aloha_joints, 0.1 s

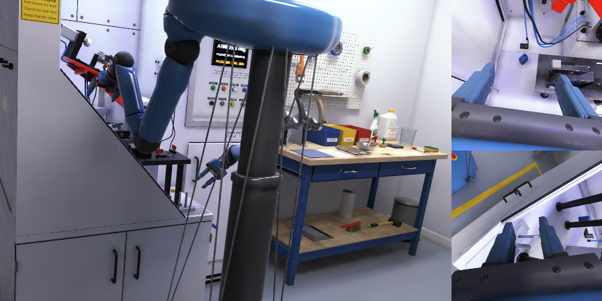R joints 23 2 77 49 -98 1, 417 -180 873, 6 79 -61, 41 54 74, 38. L joints 8 17 135 4 -105 164, 564 269 1246, 74 3 -67, -12 -98 -18, 94. Torso joints 803. Base. Camera -1128 1011 1457, 74 -63 -21, -63 -77 11
[0.144, 0.302, 2.362, 0.076, -1.831, 2.855, 1.00, 0.410, 0.033, 1.347, 0.857, -1.715, 0.023, 0.40, 0.803, 0.000, 0.000, 0.000]

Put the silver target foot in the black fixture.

[0.143, 0.301, 2.362, 0.074, -1.829, 2.853, 1.00, 0.445, -0.008, 1.323, 0.957, -1.585, 0.326, 0.40, 0.803, 0.000, 0.000, 0.000]
